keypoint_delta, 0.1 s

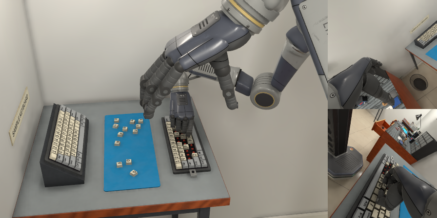R 72 725 1043, -1 100 4, 13 4 -99, 11, tips 18 29 107, 17 66 109, 6 43 74, -10 40 66, -22 39 59. L 39 276 471, 0 100 0, 100 0 1, 96, tips 15 12 123, 21 -106 124, 4 -106 125, -12 -107 122, -28 -104 102. Base. Camera 750, 0 52 85, 100 0 0

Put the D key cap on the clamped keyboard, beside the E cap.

R482490511504502489496500497t500500501i500499499m500500500r500500500l501500499 L501499500 B500500500
